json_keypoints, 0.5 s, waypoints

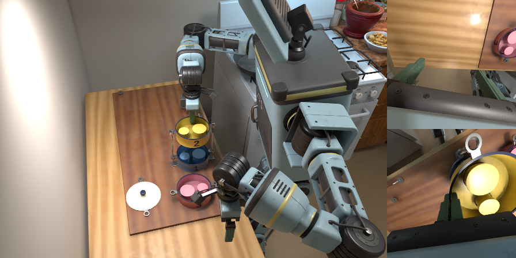R 344 -81 196, -1 1 -100, 3 100 1, 2. L 277 420 266, -1 0 -100, 0 -100 0, 110. Base. Camera 402 922 1097, -5 -72 -69, -100 6 0
{"right": {"points": [345.2, -82.1, 315.5, 343.9, -92.0, 195.4, 344.6, -69.8, 195.6]}, "left": {"points": [278.6, 419.2, 385.6, 277.2, 354.6, 265.4, 277.7, 484.6, 265.8]}, "base": [0.0, 0.0, 0.000]}

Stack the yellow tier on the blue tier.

{"right": {"points": [345.6, -82.3, 279.5, 344.6, -90.5, 159.3, 345.2, -70.4, 159.6]}, "left": {"points": [278.5, 420.1, 385.8, 277.1, 355.4, 265.6, 277.6, 485.4, 266.0]}, "base": [0.1, 0.1, 0.000]}
